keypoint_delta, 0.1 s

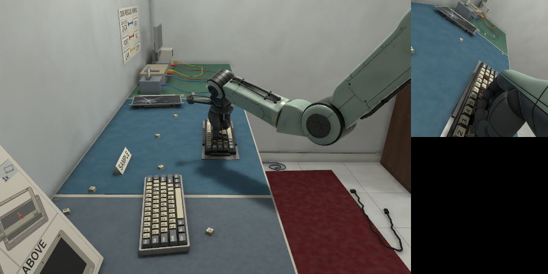R 38 480 1075, -1 100 0, 8 0 100, 0, tips 22 48 128, 25 63 130, 8 53 87, -13 49 78. Base. Camera 505, 0 41 91, 100 0 0

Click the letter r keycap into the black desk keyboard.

R501508499498500500500500500t501503499i501497499m500500497r500500497 B500500500
